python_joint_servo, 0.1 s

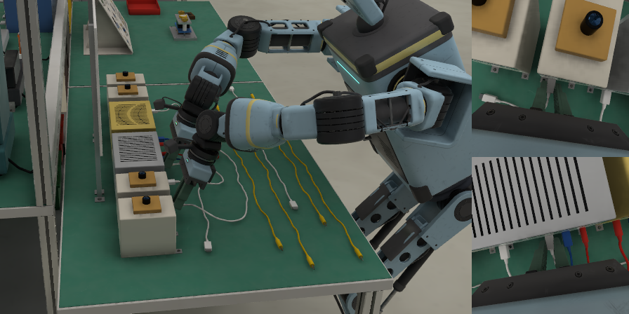R joints 124 3 -105 69 -105 68 -108, 642 15 51, 41 0 -91, 0 -100 0, 15. L joints 132 36 -117 91 -103 57 -119, 642 226 51, 41 2 -91, 0 -100 -2, 15. Torso joints 361. Base. Camera 815 1594 868, -20 -87 -45, -98 20 5
right.servo_j([2.157, 0.057, -1.839, 1.210, -1.828, 1.192, -1.888])
right.gripper.move(0.015)
left.servo_j([2.309, 0.635, -2.044, 1.587, -1.799, 0.999, -2.078])
left.gripper.move(0.015)
torso.move(0.361)
base.move(0.000, 0.000, 0.000)

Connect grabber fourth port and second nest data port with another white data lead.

right.servo_j([2.163, 0.067, -1.838, 1.234, -1.834, 1.196, -1.874])
right.gripper.move(0.030)
left.servo_j([2.314, 0.641, -2.041, 1.602, -1.806, 1.004, -2.069])
left.gripper.move(0.025)
base.move(0.001, 0.000, 0.000)
